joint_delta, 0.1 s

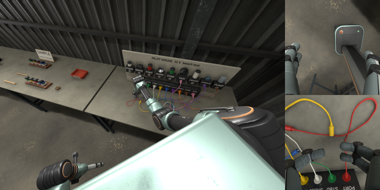R joints 28 -3 66 -9 -89 -42, 582 -235 92, 11 -11 -99, 73 69 0, 26, tips 0 -22 129, 12 21 131, -12 21 131. L joints -34 7 139 7 -105 91, 223 249 133, 0 -2 -100, -9 -100 1, 126, tips 0 75 145, 12 -74 147, -12 -74 147. Torso joints 906. Base. Head -26 53. Camera 108 -29 799, 54 -26 -80, -44 -90 0

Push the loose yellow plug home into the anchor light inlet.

R522504457505517502499t500500501i500499500m500501500 L523484486488486487500 B487504499
